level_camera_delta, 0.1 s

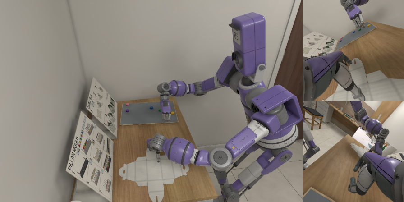R 84 873 1118, 0 100 -9, 6 -9 -99, 10, tips 17 29 107, 17 65 108, 6 44 74, -10 41 66. L -6 908 865, -2 100 6, 30 6 -95, 72, tips 15 12 123, 15 -106 124, 6 -44 74, -10 -40 66. Base. Camera 948, -2 54 84, 100 3 0

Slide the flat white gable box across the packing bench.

R501501499500500500501t500499500i500500500m500500500r500500500 L499503500500500500499t500500500i500500500m500500500r500499500 B500500500
